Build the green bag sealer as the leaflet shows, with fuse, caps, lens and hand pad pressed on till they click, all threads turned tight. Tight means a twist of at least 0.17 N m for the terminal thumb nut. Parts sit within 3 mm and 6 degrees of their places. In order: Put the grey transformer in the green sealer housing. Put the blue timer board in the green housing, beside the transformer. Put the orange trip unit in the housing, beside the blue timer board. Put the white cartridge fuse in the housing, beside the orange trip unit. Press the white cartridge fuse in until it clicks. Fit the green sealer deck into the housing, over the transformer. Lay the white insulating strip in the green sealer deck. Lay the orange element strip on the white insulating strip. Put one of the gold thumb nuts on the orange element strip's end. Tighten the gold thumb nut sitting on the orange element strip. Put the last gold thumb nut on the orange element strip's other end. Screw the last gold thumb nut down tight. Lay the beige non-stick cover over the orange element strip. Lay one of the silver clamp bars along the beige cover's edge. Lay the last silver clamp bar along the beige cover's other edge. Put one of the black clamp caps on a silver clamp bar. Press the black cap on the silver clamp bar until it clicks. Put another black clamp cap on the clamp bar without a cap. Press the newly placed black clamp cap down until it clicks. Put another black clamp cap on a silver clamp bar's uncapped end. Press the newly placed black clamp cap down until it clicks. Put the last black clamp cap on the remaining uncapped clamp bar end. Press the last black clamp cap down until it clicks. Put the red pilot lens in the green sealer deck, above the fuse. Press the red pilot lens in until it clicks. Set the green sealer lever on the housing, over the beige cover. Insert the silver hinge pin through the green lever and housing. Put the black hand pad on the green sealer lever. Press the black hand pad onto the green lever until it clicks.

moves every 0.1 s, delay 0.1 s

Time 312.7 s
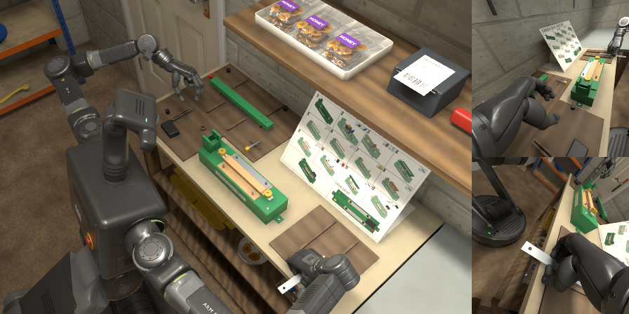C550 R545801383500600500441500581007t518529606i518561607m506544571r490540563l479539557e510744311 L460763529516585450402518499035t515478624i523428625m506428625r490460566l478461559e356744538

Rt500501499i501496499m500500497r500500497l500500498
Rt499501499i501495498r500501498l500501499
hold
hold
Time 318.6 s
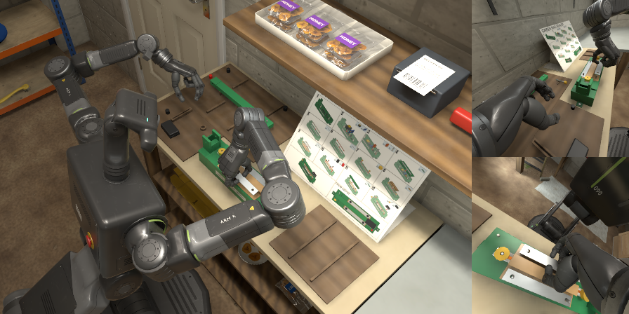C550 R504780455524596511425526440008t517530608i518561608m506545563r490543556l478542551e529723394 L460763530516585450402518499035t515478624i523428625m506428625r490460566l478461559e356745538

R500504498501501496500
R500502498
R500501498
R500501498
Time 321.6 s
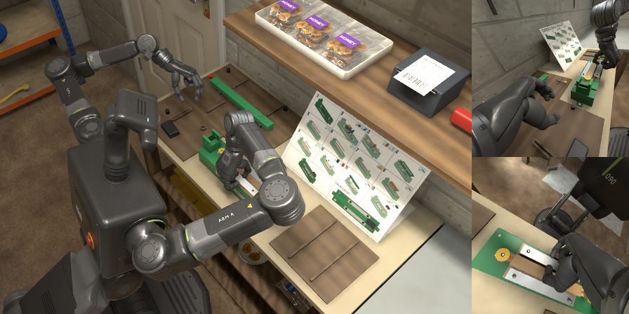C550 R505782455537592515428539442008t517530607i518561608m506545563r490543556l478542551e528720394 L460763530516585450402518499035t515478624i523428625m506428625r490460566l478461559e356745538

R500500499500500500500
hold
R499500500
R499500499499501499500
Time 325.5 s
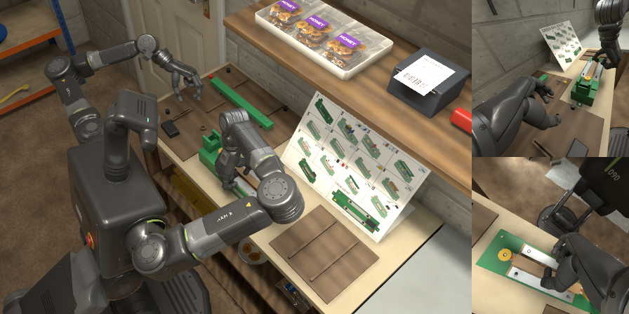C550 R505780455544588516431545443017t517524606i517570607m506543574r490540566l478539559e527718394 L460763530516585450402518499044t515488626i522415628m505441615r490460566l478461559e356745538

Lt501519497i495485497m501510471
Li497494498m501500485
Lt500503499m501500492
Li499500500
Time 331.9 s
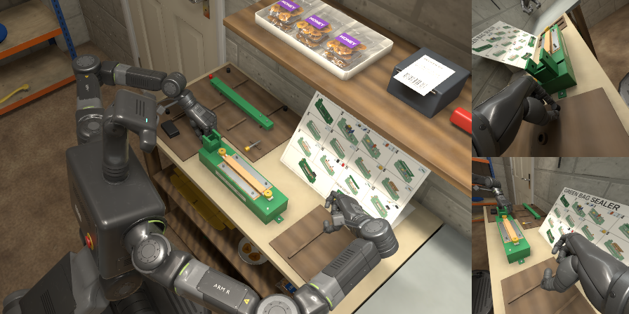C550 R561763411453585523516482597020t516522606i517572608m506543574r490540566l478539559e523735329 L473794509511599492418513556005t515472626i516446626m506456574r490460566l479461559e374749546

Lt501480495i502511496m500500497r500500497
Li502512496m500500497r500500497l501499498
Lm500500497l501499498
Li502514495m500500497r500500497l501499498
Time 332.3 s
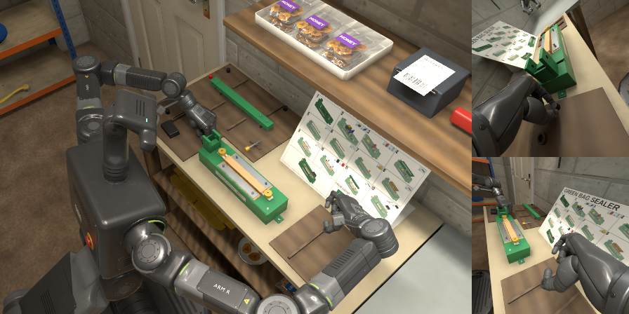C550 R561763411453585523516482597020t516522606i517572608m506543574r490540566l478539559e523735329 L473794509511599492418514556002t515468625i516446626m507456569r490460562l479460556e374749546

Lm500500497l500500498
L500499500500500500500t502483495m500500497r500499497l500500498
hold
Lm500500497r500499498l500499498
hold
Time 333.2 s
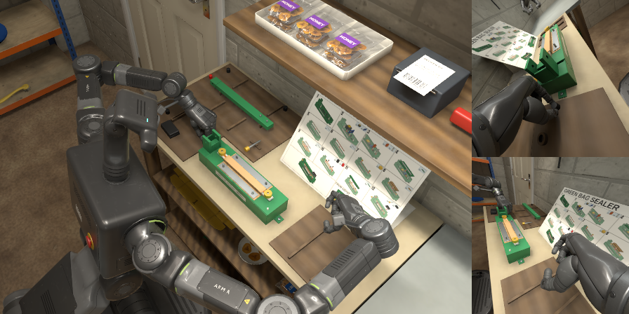C550 R561763411453585524517482597020t516522606i517572608m506543574r490540566l478539559e523735328 L474794509511599492418513556002t515468625i516445626m507455563r490458557l478459551e374749546

Lm500501501r500501501
Lt500502500i500499500
Lt500502500i500499500
Lt500503500i499497500
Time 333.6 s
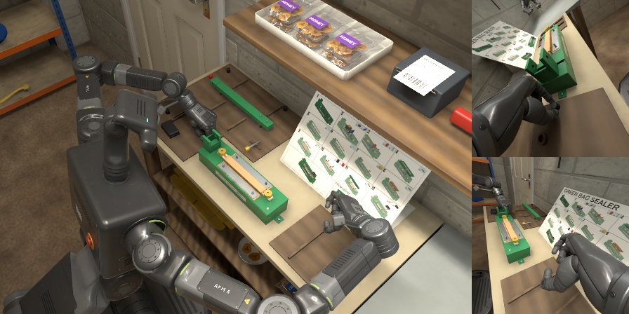C550 R561763411453585524516482597020t516522606i517572608m506543574r490540566l478539559e523735328 L474794509511599492418513556005t514470625i516443627m507456564r490459558l478459551e374749546

Lt501508499i499489498m500499503r500500502l500501501
Lt501508499i499491499m500500504r500502503l500502505
Lt501507499r500501506l500501504
Li500499500m500502505
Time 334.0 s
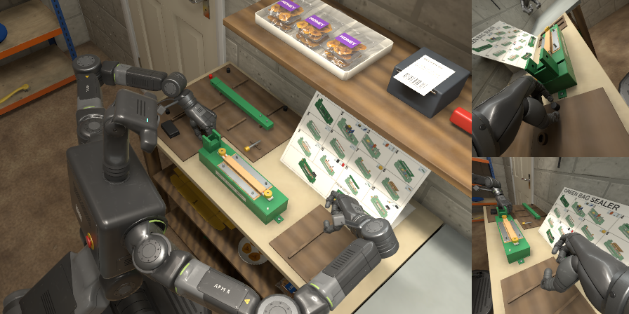C550 R561763411453585523516482597020t516522606i517572608m506543574r490540566l478539559e523735328 L474794509511599492418513556015t515475624i515435625m507456566r490460559l478460553e374749546

L497501499l500500502
L495503498500500499500t500499500m500501504r500500502
L494503497t500498501r500500502
L496503498t501498501m500500502l501500502
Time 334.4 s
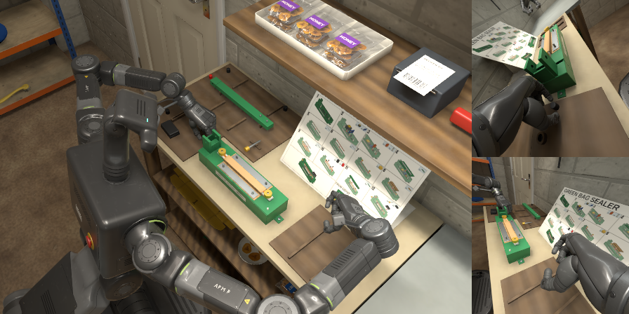C550 R561763411453585524516482597020t516522606i517572608m506543574r490540566l478539559e523735328 L473794509512599493418514556015t513476623i515434625m507458572r490460564l478460557e373749545

Lm499499502
Lt503499501i500503500l501501502
Lt503496500i500505500r500500501
Lm500499501l500500501
Lt502495500i500505500
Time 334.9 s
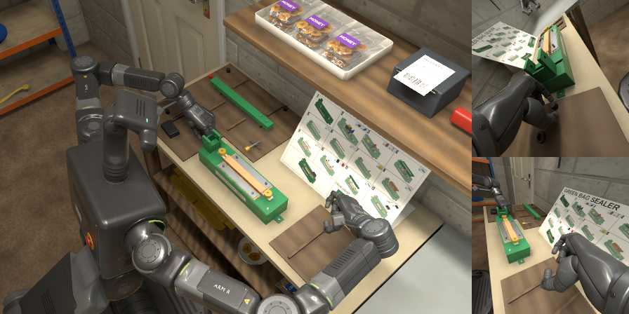C550 R561763411453585523516482597020t516522606i517572608m506543574r490540566l478539559e523735329 L472794509512599493418514556012t512474624i515436625m506457574r490460566l479461559e373749545

Lt503495500i501505500
Li501505500
Lt503494500i501505500
Li500505500
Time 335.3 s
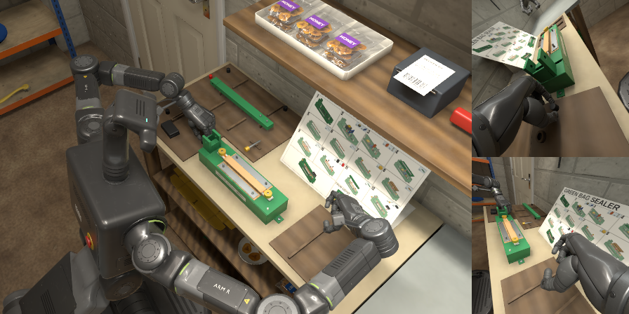C550 R561763411453585523516482597020t516522606i517572608m506543574r490540566l478539559e523735329 L472794509512599493418514556009t512473624i516441626m506456574r490460566l479461560e373749545

Lt502493500i500505500
Lt502495499i500503499
Lt503491498i501506497m500500498r500499498l500500499
Lt504486496i502510495m500500497r500500497l500500497
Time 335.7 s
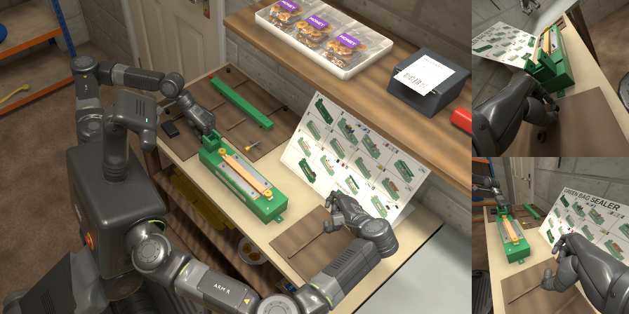C550 R561763411453585523516482597020t516522606i517572608m506543574r490540566l478539559e523735329 L472794509512599493418513556007t512473625i516445626m506456574r490460566l479461560e373749545

Lt504485496m500500497l501500497
Lt503485496m500500497r500500497
Lm500500497r500500497l501499498
Lm500500497l500500498
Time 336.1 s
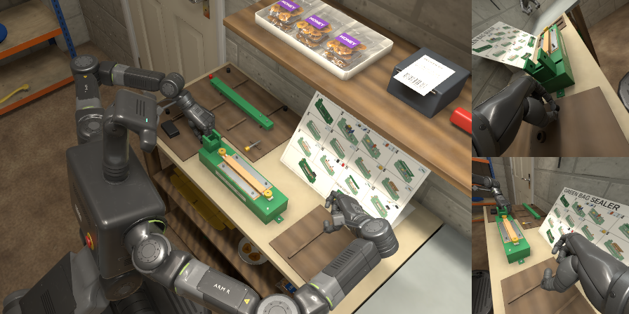C550 R561763411453585523516482597020t516522606i517572608m506543574r490540566l478539559e523735329 L472794509512599493418513556004t513471624i517447625m506456571r491460563l479461557e373749545

Lm500500497r500500497l500500498
Lm500500497l500500498
L500498498m500500497r500500497l500499498
L500490498
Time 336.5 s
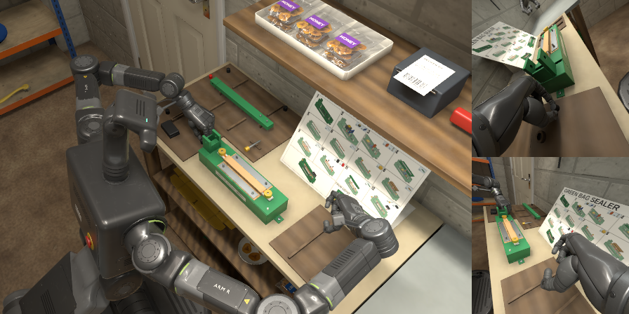C550 R561763411453585523516482597020t516522606i517572608m506543574r490540566l478539559e523735329 L472794509512599493418514556004t513471624i517447625m506456567r491460560l479460554e373749545

L506476500i501510497m500500497r499499498l500499498
L514463502t502491498i501507498
L523457501t502495499i501504499m500499499r499498499
L529457497m500500501r500498500l500500501
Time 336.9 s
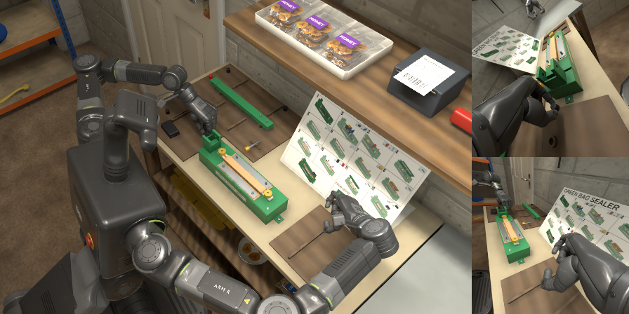C550 R561763411453585524517482597020t516522606i517572608m506543574r490540566l478539559e523735328 L476784509512599492418514556004t513470624i516446625m506456564r490459557l479459552e376748546

L536465486i501505498m500500502r500499501e546490507
L541477473r500500502e553490505
L542488462e558491501
L539495457t500494499m500500501l501500501e557494497
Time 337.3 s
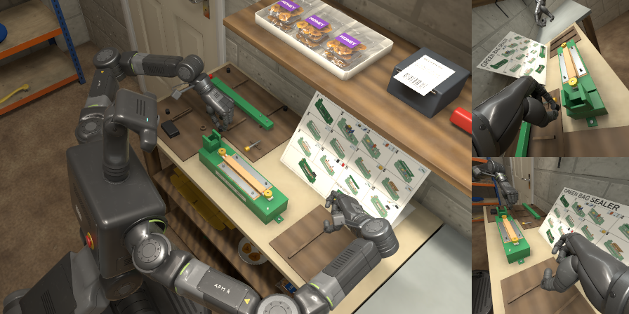C550 R561763411453585523516482597020t516522606i517572608m506543574r490540566l478539559e523735328 L491772502511599492418514556005t514470624i517445625m506456566r490458559l478459553e393744549

L530498456t500492498i501507498e548494495
L516500458t500491498i501508497m500500499r500499499l500500499e536495494
L505501466t501490498i501509497m500500498r500499498e523495495
L498503475t501494499i501506498
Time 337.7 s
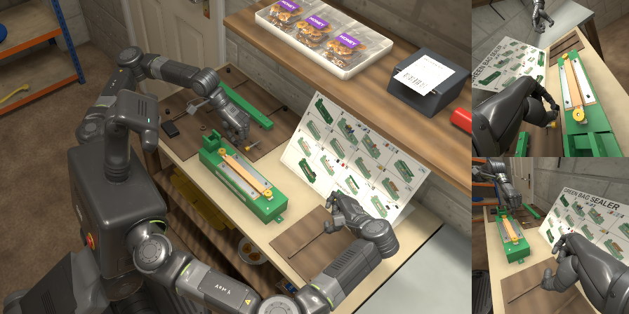C550 R562763411453585523517482597020t516522606i517572608m506543574r490540566l478539559e523736328 L502772487511599492418513556004t513470624i517445625m506456566r490458559l479459553e413742547

L496507485i501505499m500500501
L497511494r500501501l501500501
L499509499
L499505501t501495499
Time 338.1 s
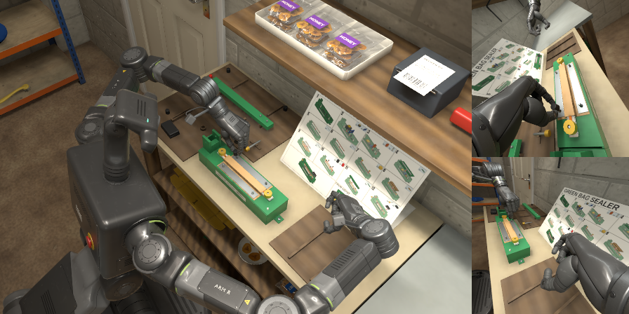C550 R562763411453585524516482597020t516522606i517572608m506543574r490540566l478539559e523735328 L501775479512599492418514556005t513470624i517445626m506456566r490458558l478459553e416741546

hold
L498500500
L499500500
hold
hold
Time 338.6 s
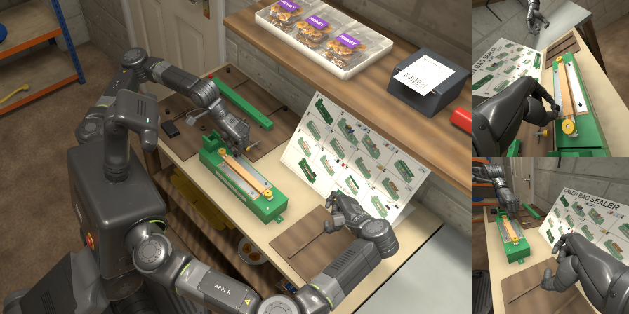C550 R561763411453585524516482597020t516522606i517572608m506543574r490540566l478539559e523735328 L501776479512599492418514556005t513470625i517445626m506456566r490458559l479459553e416742546

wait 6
L499499501501501500500
L500499501502501499500
L501500501
hold
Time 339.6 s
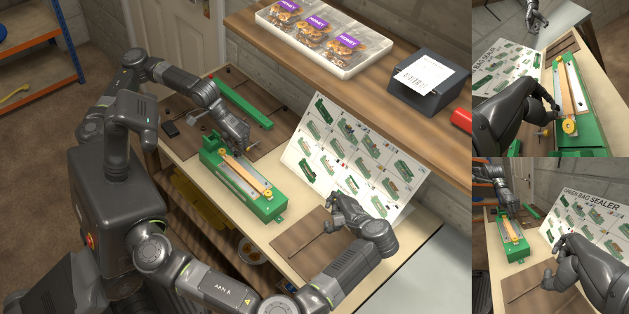C550 R562763411453585524516482597020t516522606i517572608m506543574r490540566l478539559e523735328 L501776480512599493419513556005t513470625i517445626m506456566r490458559l479459553e417742546

L500501501
hold
L500501500
hold
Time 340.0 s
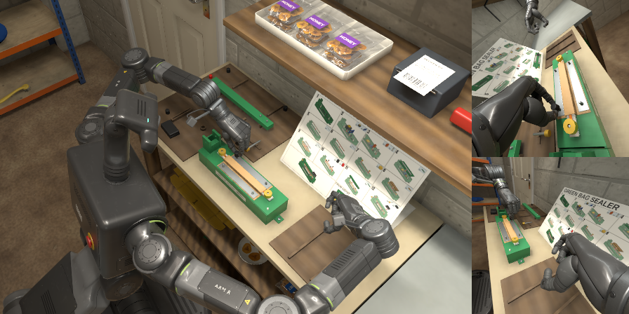C550 R562763411453585524516482597020t516522606i517572608m506543574r490540566l478539559e523735328 L502777480512599494419514557005t513470625i517445626m506456566r490458559l479459553e417743546

L499501500
hold
L498502500
L498504500
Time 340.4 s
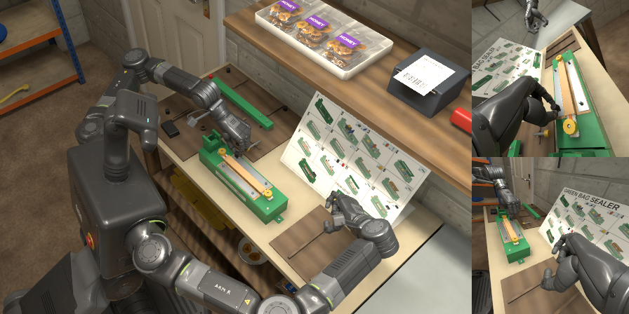C550 R561763411453585524516482597020t516522606i517572608m506543574r490540566l478539559e523735328 L502777480512599494419514557005t513471625i517445626m506456566r490458559l479459553e417743546

L499505500t500493498m500500501r500500501
L499503500t500494499
L499501500l500500501
hold
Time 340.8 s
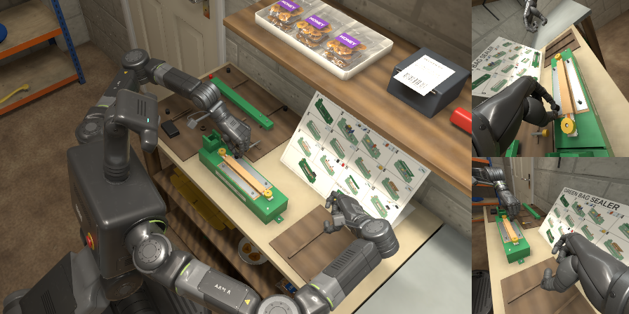C550 R562763411453585524516482597020t516522606i517572608m506543574r490540566l478539559e523735328 L502779480512599494419513557005t512470624i517445626m506456567r490458559l479459553e417744546

hold
Lt501495499i500504499
Lt500498500i500501500
Lt500501500i500499500
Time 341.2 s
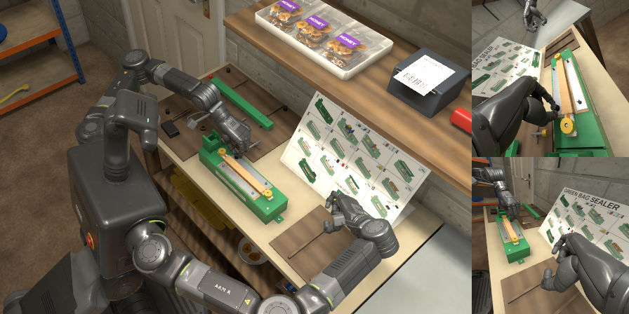C550 R562763411453585524516482597020t516522606i517572608m506543574r490540566l478539559e523735328 L502779480512599494419514557005t512471625i517446626m506456567r490458560l478459554e417744546

Lt500501500i500499500
Lt500502500i500498500
Lt500502500i500497500
Lt501505500i500493500m500500501r500500501
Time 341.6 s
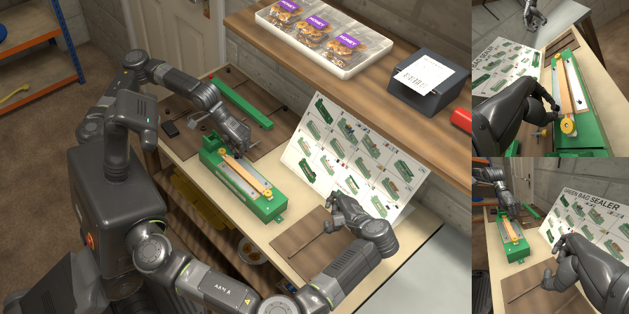C550 R562763411453585524516482597020t516522606i517572608m506543574r490540566l478539559e523735328 L502779480512599494419514557008t512473625i516444626m506455567r490458560l478459554e417744546

Lt502503499i499491499m500500502r500500502l500500502
Lt502500499m500500502r500500503
Lt502497500m500500502r500500503
Lt502495500i500503500m500501506r500501505l501502504
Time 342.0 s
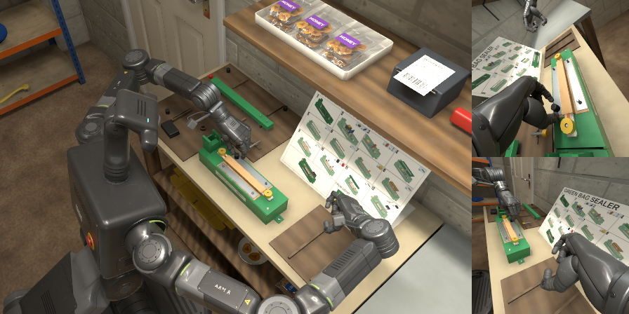C550 R562763411453585524516482597020t516522606i517572608m506543574r490540566l478539559e523735328 L502779480512599494419514557015t513476624i516437625m506455568r490458561l478459555e417744546

L499493500501500502500t501494500i500503500m500501505
L499488500502500504500t501494500i500504500r500501502
L498487499504500507500t500499500i500504500
L498492498505500510500t500501500
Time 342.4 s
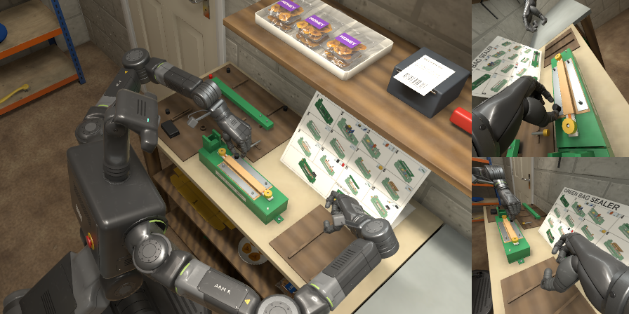C550 R562763411453585524516482597020t516522606i517572608m506543574r490540566l478539559e523735328 L502777480510599495418511557009t515471625i516438625m506457574r490459566l479461559e418742546

L499496498504500508500i500504500
L499500499i500504500
Li500504500
Li500504500
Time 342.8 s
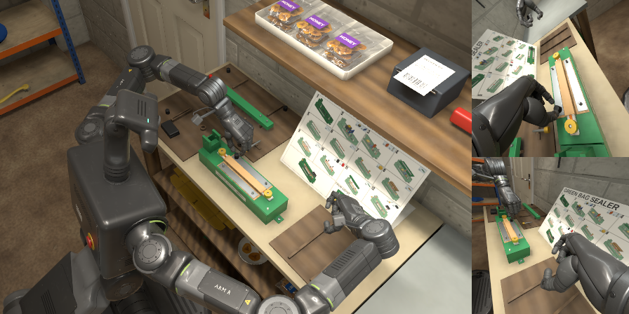C550 R562763411453585524517482597020t516522606i517572608m506543574r490540566l478539559e523735328 L502776479500600500418500557007t515472625i516442625m506457574r490460566l479461559e423739544

Li500505500
hold
Lt501494499i501504499
L499500501t500495500i500502500
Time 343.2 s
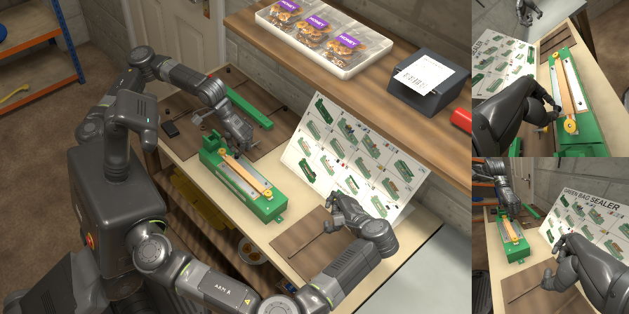C550 R562763411453585524516482597020t516522606i517572608m506543574r490540566l478539559e523735328 L502776479500600500418500557005t515472625i516447626m506457574r490460566l479461559e423739544

L499502501t500494500i500501500
L499504501t500496500
L498505500t500495500
L498506500t500495500
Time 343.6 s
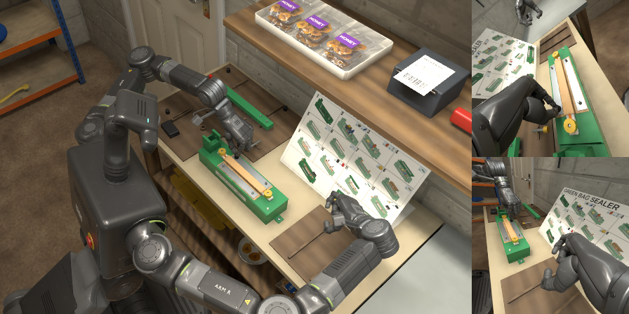C550 R562763411453585524516482597020t516522606i517572608m506543574r490540566l478539559e523735328 L502777480500600500418500557000t515466624i517449625m506457574r490460566l479461559e423739544

L498508500t500494500
L499510501t500493500
L499512501
L499514500t501492497i501505498m500500499
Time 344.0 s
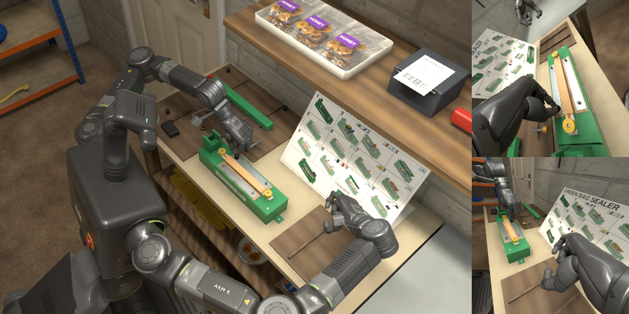C550 R561763411453585524516482597020t516522606i517572608m506543574r490540566l478539559e523735328 L501777479501600500418501557000t514464625i517449625m506457574r490460566l479461559e423740544

L499517500t501488496i501509497m500500497r500500497l500499498
L499519500t502485494i502512495l501500497
L499521501m500500497r500500497l501500497
L499523501t502485495i502512495m500500497r500500497l501500497
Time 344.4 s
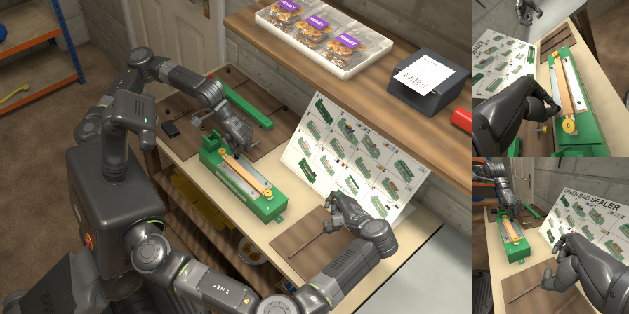C550 R561763411453585524516482597020t516522606i517572608m506543574r490540566l478539559e523735329 L502777479502600500418501557000t514463625i517450625m506456572r490460564l479461558e423740544

R501500501 L501500501500500500500m500500497r500500497
L500500501500500501500
Lm500500497r500500497l500500498
Lm500500497l500500498
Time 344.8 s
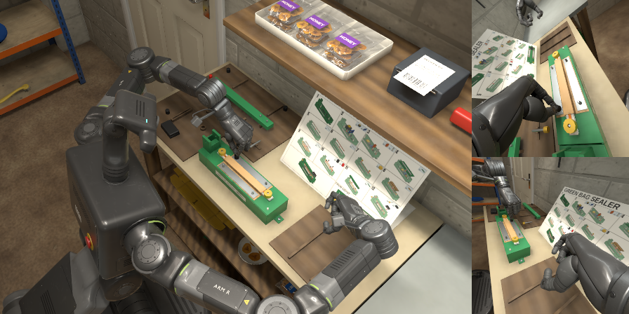C550 R562764411453585523517482597020t516522606i517572608m506543574r490540566l478539559e523736329 L502777479501600501418500557000t515462625i517452624m506456568r490460561l479461555e423740544

Lm500500497r500499497l500500498
Lm500500497l500499498
L498502500
L498503500499500501500m500499498r499499499
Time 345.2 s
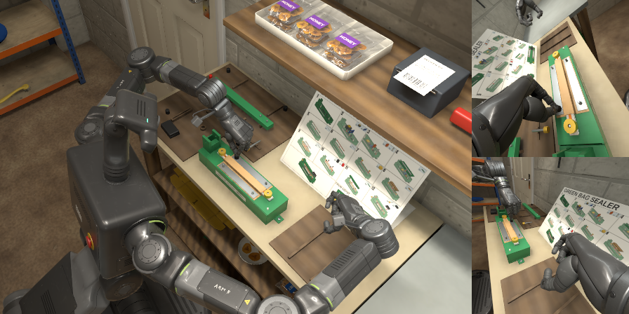C550 R562763411453585524517482597020t516522606i517572608m506543574r490540566l478539559e523736328 L502777480501600500418501557000t515462625i517452624m506456565r491459558l479460552e423740544

L498502500l500499500
L498496500t501492497i501505498m500500501r500500501l500500501
L498487500t501503499i499492501m500500506r500501504l500501503
L499480500t501512500i498482501m500499508r500501508l501502507
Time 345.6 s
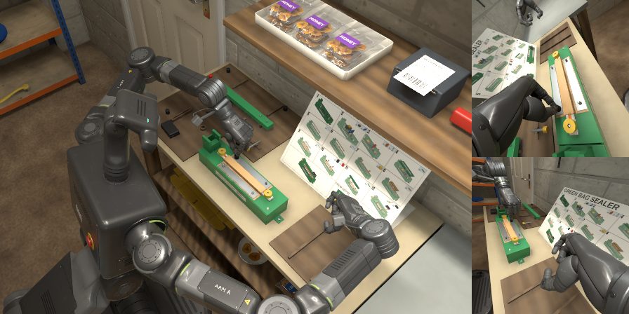C550 R562764411453585524517482597020t516522606i517572608m506543574r490540566l478539559e523736328 L502777479500600500418500557000t514461624i517451625m506456563r490459557l478459552e423740544

L499478500t500513500i498482500m500499507l500501506
L499485500t500510501
Lr500500502l500500502
Lm500501501
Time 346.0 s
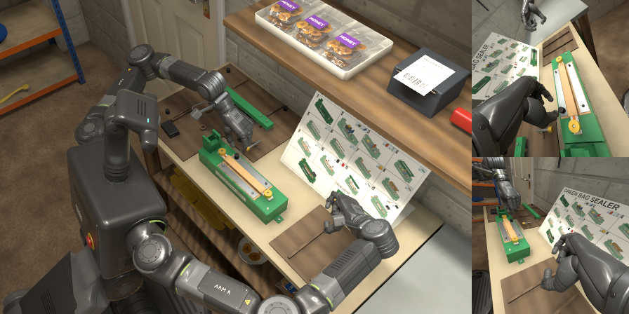C550 R562763411453585524516482597020t516522606i517572608m506543574r490540566l478539559e523735328 L502769479500600500418500557014t515473624i515434625m507455572r490460565l478461558e424737544

hold
Lm500501501
Lm500501501
hold
L498500501m500500501
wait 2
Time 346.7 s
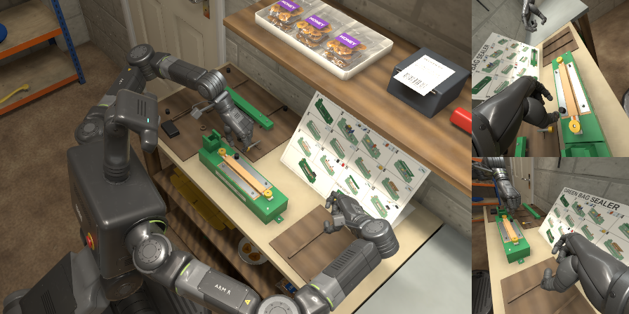C550 R562763411453585524516482597020t516522606i517572608m506543574r490540566l478539559e523735328 L502769479500600500418500557015t515475625i515432625m507456574r490460566l478461560e424737544

hold
L493495506
L487491513499500501500
L475487526498500501500e468500509
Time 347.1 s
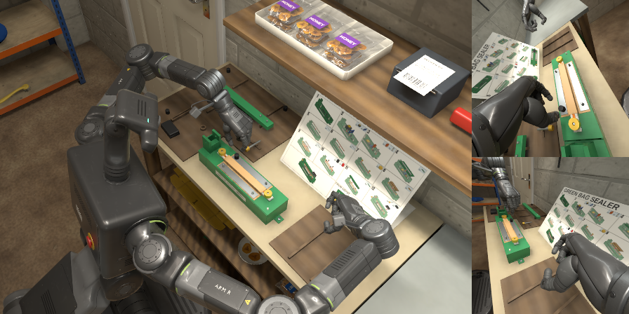C550 R562764411453585524516482597020t516522606i517572608m506543574r490540566l478539559e523735328 L500769481500600500418500557015t515475625i515432625m507456574r490460566l478461560e423737544

L465487536497500502500e456501510
L458490544496500503500e445505510
L455496546496500503500
L454499548496500503500
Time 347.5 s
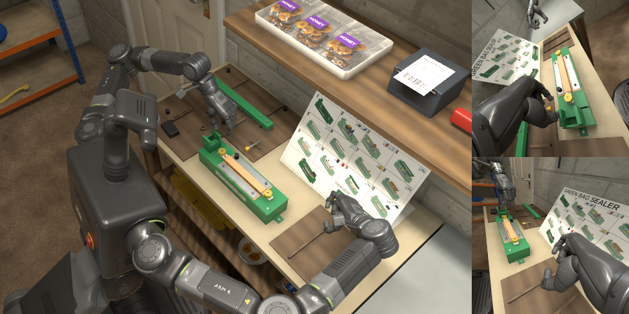C550 R561763411453585524516482597020t516522606i517572608m506543574r490540566l478539559e523735328 L486764495497600495418500557015t515475625i515432625m507456574r490460566l478461560e406738548

L454500549496500503500
L454501548496500504500
L454504547496500504500
L455510546496501504500
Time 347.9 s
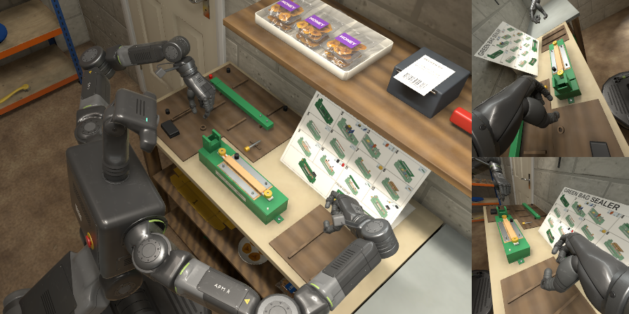C550 R561763411453585524516482597020t516522606i517572608m506543574r490540566l478539559e523735328 L468765515493599489418500557015t515475625i515432625m507456574r490460566l478461560e383742548

L456515546496501503500
L458522545496500503500
L460526543496500503500
L462528539497500504500
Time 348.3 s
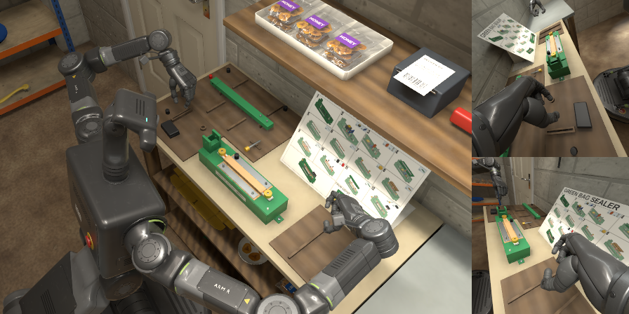C550 R561763411453585524516482597020t516522606i517572608m506543574r490540566l478539559e523735328 L450772533490598483418501557015t515475625i515432625m507456574r490460566l478461560e366744543

L466527535497500503500
L474524526498500502500
L482522517499500502500
L491518508
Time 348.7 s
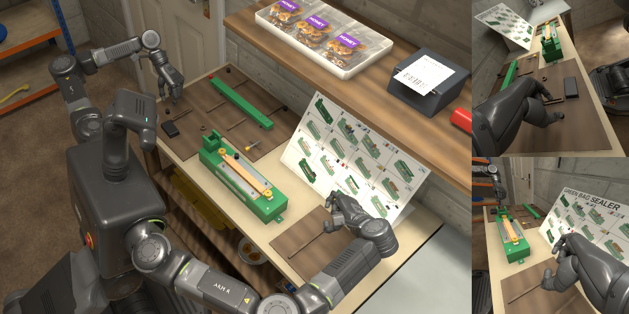C550 R561763412453585523516482597020t516522606i517572608m506543574r490540566l478539559e523735328 L438783546486597479418501557015t515475625i515432625m507456574r490460566l478461560e358745539

L497514503
L499508500500500500500
L500504499
hold
